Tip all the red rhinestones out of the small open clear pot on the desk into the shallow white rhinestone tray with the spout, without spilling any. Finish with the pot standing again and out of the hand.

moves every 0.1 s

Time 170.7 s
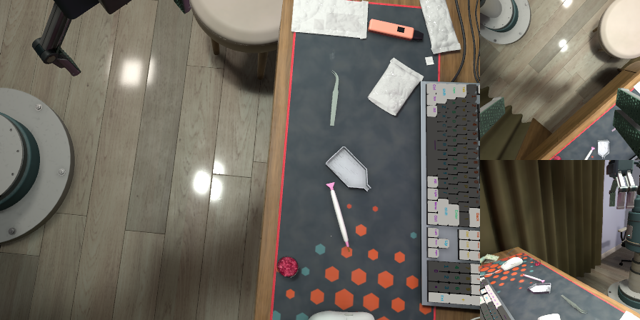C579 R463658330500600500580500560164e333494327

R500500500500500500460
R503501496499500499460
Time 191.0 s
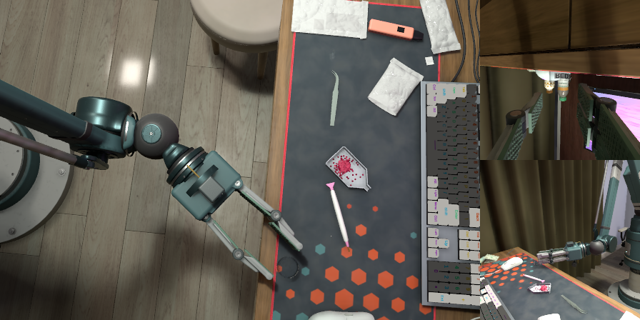C579 R518717253571509430570500571066e400579313

R482480518505500505500
R481482518504500504500
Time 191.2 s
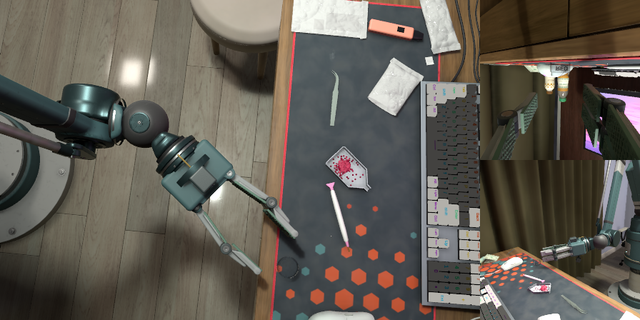C579 R514713257570515431570500571075e393572316

R483485516503500503500
R488489512503500503500
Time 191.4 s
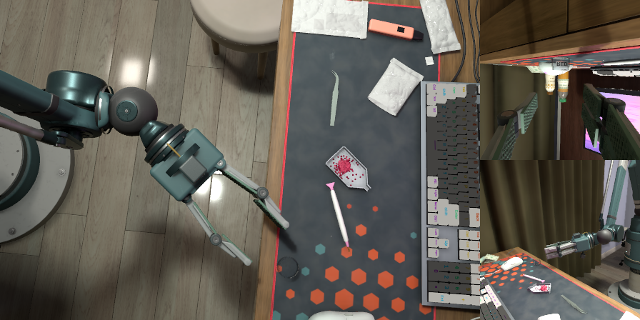C579 R510709261570518431570500571075e388566318

R492492508
hold
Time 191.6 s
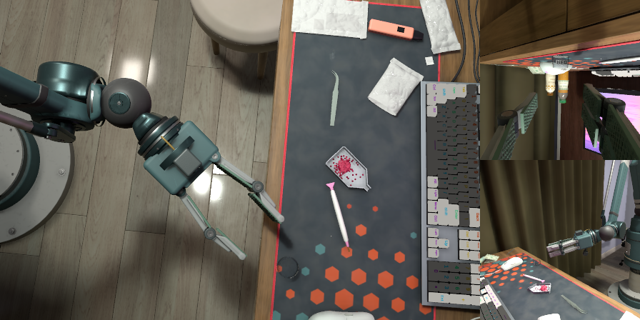C579 R508708263570521431570500571075e384563320

hold
R500500499
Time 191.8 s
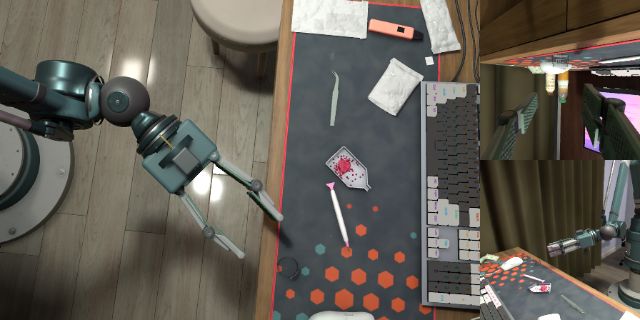C579 R508707263570521431570500571075e384563320

hold
R500500500
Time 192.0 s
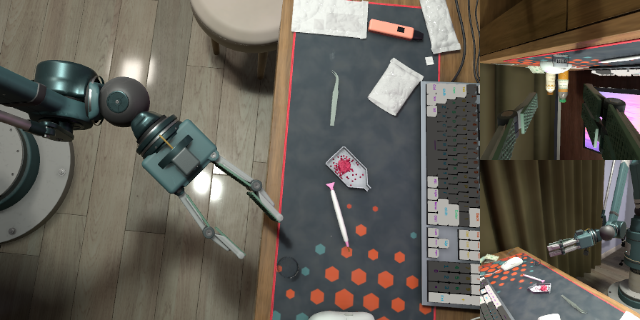C579 R508707263570520431570500571075e384563320

hold
hold
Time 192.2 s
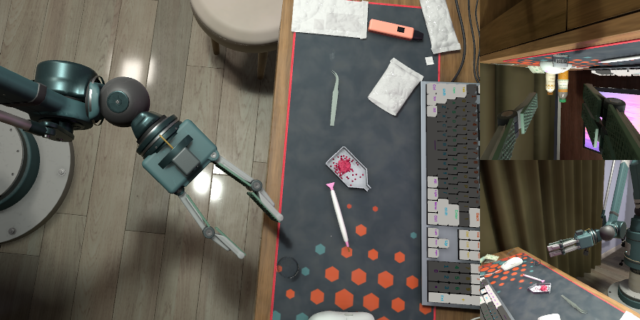C579 R508707263570520431570500571075e384563320

hold
hold
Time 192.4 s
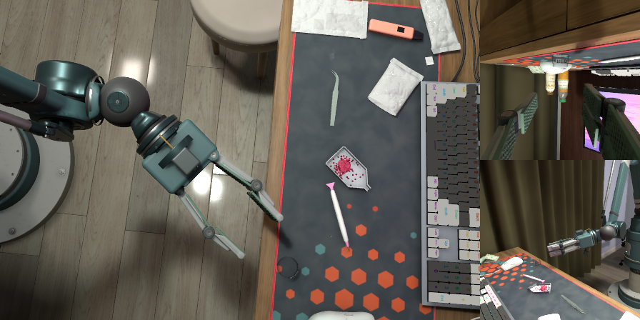C579 R508707263570520431570500571075e384563320

hold
hold
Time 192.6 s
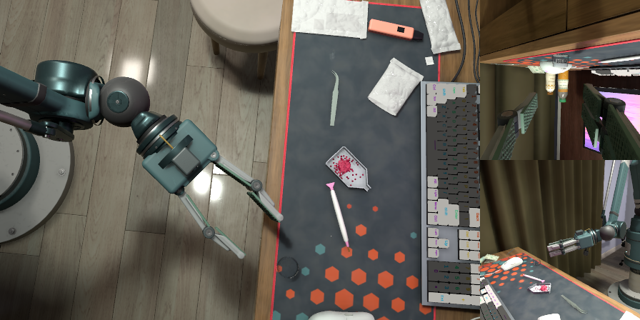C579 R508707263570520431570500571075e384563320

done
